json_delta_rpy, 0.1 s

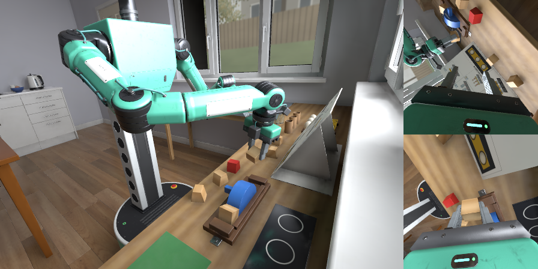R 636 3 112, -18 9 -98, 94 -28 -19, 39. L 488 212 197, 71 -47 -53, -7 70 -71, 61. Base. Camera 867 -570 430, -59 72 -37, 79 61 -8

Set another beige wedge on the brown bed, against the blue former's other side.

{"right": {"position": {"x": 3.8, "y": -11.7, "z": -6.7}, "rotation": {"roll": -1.0, "pitch": -1.9, "yaw": 3.4}, "grip": 0.27}}
